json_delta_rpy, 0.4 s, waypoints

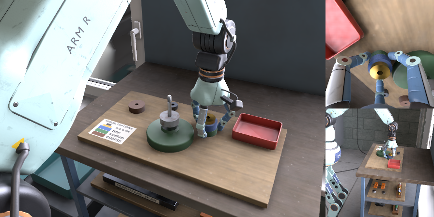R 519 -44 30, 0 0 -100, -50 87 0, 45, tips 0 -31 146, 26 15 146, -26 16 146. Base. Camera -65 -233 494, 73 40 -55, 47 -88 -3

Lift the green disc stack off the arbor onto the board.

{"arm": {"position": {"x": -0.2, "y": -0.1, "z": -0.5}, "rotation": {"roll": 0.0, "pitch": 0.1, "yaw": -0.5}, "grip": 0.41, "thumb": {"thumb_x": 0.0, "thumb_y": -8.0, "thumb_z": 0.1}, "index": {"index_x": 7.2, "index_y": 4.0, "index_z": 0.3}, "middle": {"middle_x": -6.8, "middle_y": 3.8, "middle_z": 0.3}}, "base": {"forward": 0.0, "left": 0.1, "turn_left": 0.0}}
